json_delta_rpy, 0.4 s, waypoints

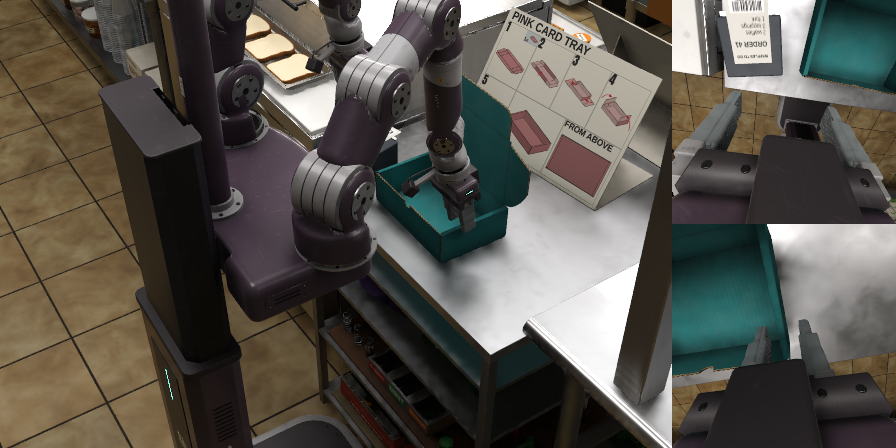R 415 -48 100, 21 0 -98, 0 -100 0, 35. L 359 243 243, 14 0 -99, 0 -100 0, 94. Base. Camera -469 -1185 1287, 36 68 -64, 86 -50 -4

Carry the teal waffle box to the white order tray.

{"right": {"position": {"x": 3.4, "y": 4.0, "z": -62.5}, "rotation": {"roll": -0.4, "pitch": 0.2, "yaw": 0.0}, "grip": 0.32}, "left": {"position": {"x": 0.5, "y": 0.5, "z": -0.4}}}
